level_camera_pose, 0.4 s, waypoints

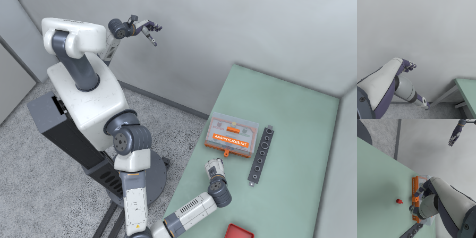R 154 1080 300, 46 85 27, -50 0 87, 15, tips 15 26 124, 16 68 125, 7 43 75, -10 40 66, -22 39 60. L -132 938 976, 73 67 -13, -17 0 -99, 96, tips 15 12 123, 21 -106 124, 4 -106 125, -13 -107 122, -28 -104 102. Base. Camera 1171, -2 89 46, 100 2 0
R538770325546585527450500587015t500500500i500500500m500500500r500500500l500500500 L467735494573567487483500401096t500500500i500500500m500500500r500500500l500500500 B500500500

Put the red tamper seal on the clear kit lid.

R540780326546576545429500571015t500500501l500500501 Lt500499500l500500501
